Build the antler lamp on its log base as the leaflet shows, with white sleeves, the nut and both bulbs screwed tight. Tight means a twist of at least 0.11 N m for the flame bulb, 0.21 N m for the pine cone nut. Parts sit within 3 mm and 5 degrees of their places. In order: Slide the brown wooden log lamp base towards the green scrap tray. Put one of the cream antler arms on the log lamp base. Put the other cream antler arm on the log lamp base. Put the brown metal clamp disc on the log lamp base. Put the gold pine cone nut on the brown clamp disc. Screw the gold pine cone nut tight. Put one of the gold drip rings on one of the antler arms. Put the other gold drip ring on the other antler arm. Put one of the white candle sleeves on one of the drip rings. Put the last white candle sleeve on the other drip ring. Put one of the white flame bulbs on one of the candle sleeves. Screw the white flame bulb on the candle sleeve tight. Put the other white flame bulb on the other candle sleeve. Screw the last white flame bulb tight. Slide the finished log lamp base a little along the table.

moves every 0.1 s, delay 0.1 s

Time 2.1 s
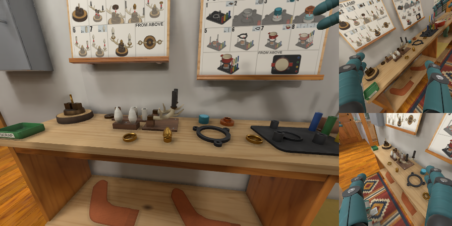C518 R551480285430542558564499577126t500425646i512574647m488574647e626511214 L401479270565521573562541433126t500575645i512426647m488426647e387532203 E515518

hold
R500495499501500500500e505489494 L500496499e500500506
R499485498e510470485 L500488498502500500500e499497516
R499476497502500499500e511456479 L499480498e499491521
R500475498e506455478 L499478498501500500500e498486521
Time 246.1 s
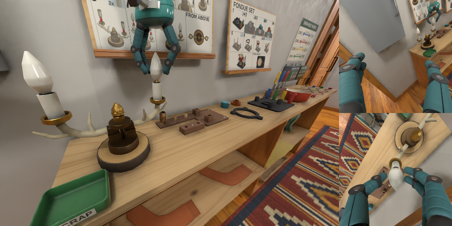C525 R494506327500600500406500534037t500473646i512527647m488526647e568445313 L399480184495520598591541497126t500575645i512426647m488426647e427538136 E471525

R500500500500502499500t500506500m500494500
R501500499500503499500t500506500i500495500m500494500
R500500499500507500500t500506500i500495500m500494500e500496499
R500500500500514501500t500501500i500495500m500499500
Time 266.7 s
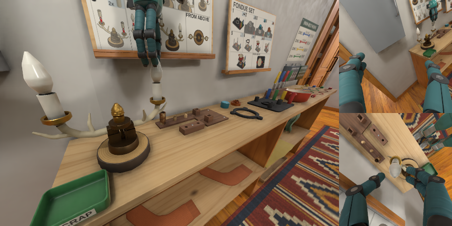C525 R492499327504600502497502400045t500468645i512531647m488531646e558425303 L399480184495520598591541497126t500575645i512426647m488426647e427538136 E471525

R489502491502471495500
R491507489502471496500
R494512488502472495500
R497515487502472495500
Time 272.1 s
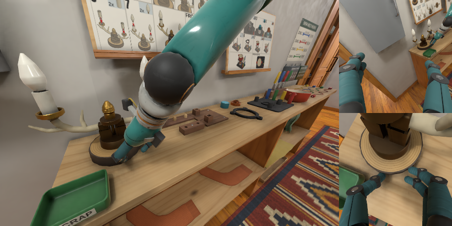C525 R478558308459586530559500581044t500470645i512536647m488527646e553459316 L399481184495520598591541497126t500575645i512426647m488426647e426538136 E471525

Ri500496500m500502500
Rt500500499m500502500
Rt500499500
hold
R495499504t500501500i500496500
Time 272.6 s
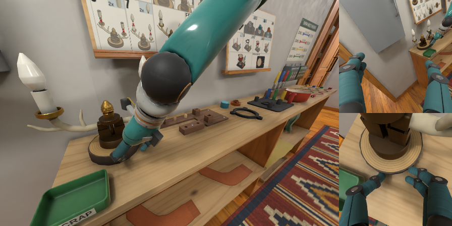C525 R478558308459586530559500580046t500469645i512535647m488529646e552458315 L399480184495520598591541497126t500575645i512426647m488426647e426538136 E471525

R497499503t500499500i500498500m500502500
R500498501t500495500i500501500m500506500
R508495498t500492500i500503500m500508500
R519492496500500500500t500492501
R531485503499501500500t500496500
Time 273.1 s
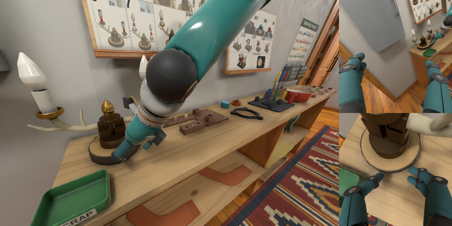C525 R480557307459586531559500580055t500464645i512536647m488535646e554458315 L399480184495520598591541497126t500575645i512426647m488426647e427538136 E471525

R538477513499502500500e542476496
R541471520500504500500e549470491
R542468523501505501500e558476487
R542467524501505502500e563483482
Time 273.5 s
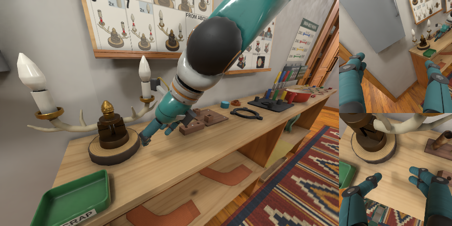C525 R496546313459585532563500578059t500461645i512538647m488537646e571449314 L399481184495520598591541497126t500575645i512426647m488426647e427538136 E471525

R543468524502506502500e560484477
R539470520503506502500e554488475
R533475514502506502500e547499476
R524483507502505502500
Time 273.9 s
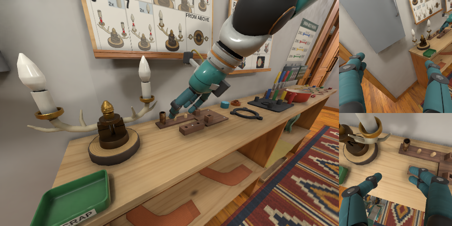C525 R514533322459583538569501572059t500461645i512538647m488537646e597442304 L399481184495520598591541496126t500575645i512426647m488426647e427538136 E471525

R516487504
R507494502501501500500
hold
hold
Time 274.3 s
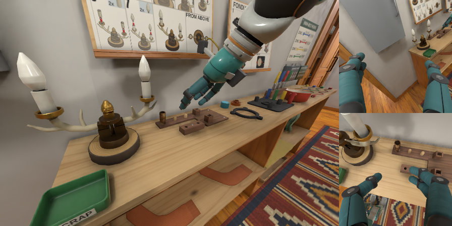C525 R520528324459582541572500570059t500461645i512538647m488537646e608443298 L399480184495520598591541497126t500575645i512426647m488426647e427538136 E471525

R500500500
hold
hold
hold
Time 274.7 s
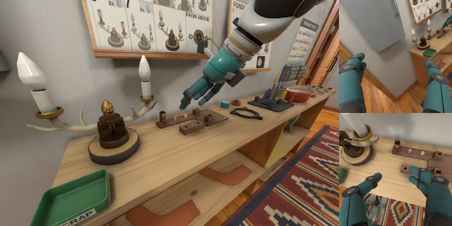C525 R520528324460582541572500570059t500461645i512538647m488537646e608443298 L399480184495520598591541497126t500575645i512426647m488426647e427538136 E471525

hold
hold
hold
hold
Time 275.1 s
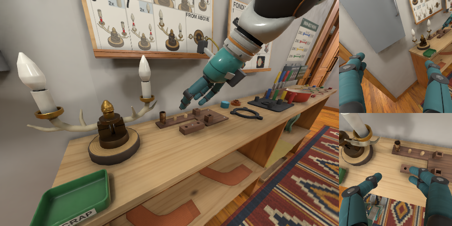C525 R520528324460582541572500570059t500461645i512538647m488537646e608443298 L399480184495520598591541497126t500575645i512426647m488426647e427538136 E471525

done
